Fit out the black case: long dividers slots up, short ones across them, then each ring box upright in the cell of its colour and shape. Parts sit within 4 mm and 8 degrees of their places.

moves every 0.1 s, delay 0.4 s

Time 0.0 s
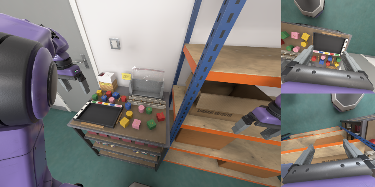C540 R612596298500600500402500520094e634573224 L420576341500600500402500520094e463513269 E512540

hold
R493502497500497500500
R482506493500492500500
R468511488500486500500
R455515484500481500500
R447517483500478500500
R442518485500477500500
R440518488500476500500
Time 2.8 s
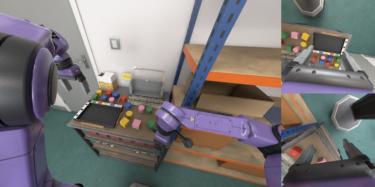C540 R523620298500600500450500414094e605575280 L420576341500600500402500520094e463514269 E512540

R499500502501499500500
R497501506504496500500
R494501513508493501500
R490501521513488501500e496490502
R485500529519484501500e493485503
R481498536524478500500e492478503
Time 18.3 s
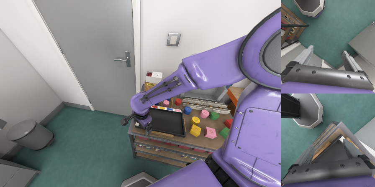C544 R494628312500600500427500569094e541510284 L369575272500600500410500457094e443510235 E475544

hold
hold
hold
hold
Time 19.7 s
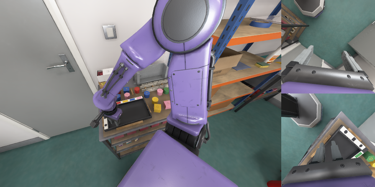C546 R465627313499600501408498538013e519508300 L363574211500600500437500422094e447509210 E450547

R541503565503514501500
R541504565503514501500
R541504565503514501500
R541504564502514501500e520513523
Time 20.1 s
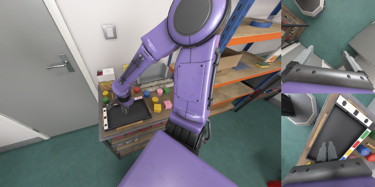C546 R478629333496600501415496552008e528509308 L363574211500600500437500422094e447509210 E450547

R540503565502514501500e521515525
R541504565502514501500
R541504565503514501500
R541504565503514501500
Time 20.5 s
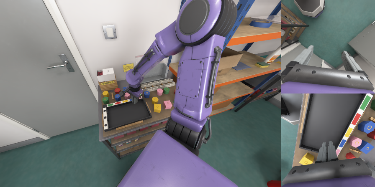C546 R490630354495600504424494564008e534512314 L363574211500600500437500422094e447509210 E450547

R541503565503514501500e515521524
R541503565503514501500e515524525
R541503565503514501500e515527526
R541504565503514501500
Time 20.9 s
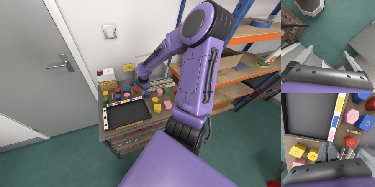C546 R503631375494600506435491575008e541517322 L363574211500600500437500422094e446509210 E450547

R541504565503514501500
R540507565503514501500
R538511563503513501500
R533519553503512500500
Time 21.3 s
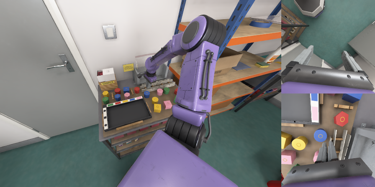C546 R514632393494599509445489583008e546525331 L363574211500600500437500422094e447509210 E450547

R526525541503511500500
R516522525e502529515
R507515513
hold
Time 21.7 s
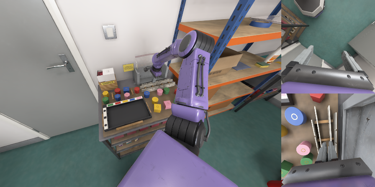C546 R527634413494599512459486590008e548536340 L363574211500600500437500422094e447509210 E450547

hold
hold
hold
hold
